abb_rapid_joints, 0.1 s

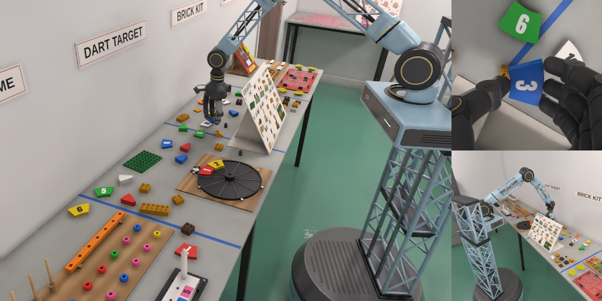R joints 31 56 10 91 -16 33 60, 728 -306 79, 1 -3 -100, 31 -95 3, 40, tips 0 -32 176, 30 28 178, 0 31 178, -30 28 177. Torso joints 632. Base. Camera 706 1174 826, -2 -85 -53, -100 -1 6
MoveAbsJ [30.8,55.8,9.6,90.8,-16.4,33.5,60.1], vmax, fine, tool0;
g_MoveTo 40.0;
Set_thumb [0.0,-32.3,175.7];
Set_index [30.3,28.3,177.8];
Set_middle [0.0,31.0,177.7];
Set_ring [-30.3,28.4,177.5];
Set_torso [632.1];
Set_base [0.0,0.0,0.0];

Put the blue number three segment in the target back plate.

MoveAbsJ [25.7,54.2,9.0,94.9,-16.2,31.1,64.2], vmax, fine, tool0;
g_MoveTo 25.2;
Set_thumb [0.0,-28.4,174.5];
Set_index [30.3,28.0,176.9];
Set_middle [0.0,26.9,176.7];
Set_ring [-30.3,27.9,177.1];
Set_torso [633.2];
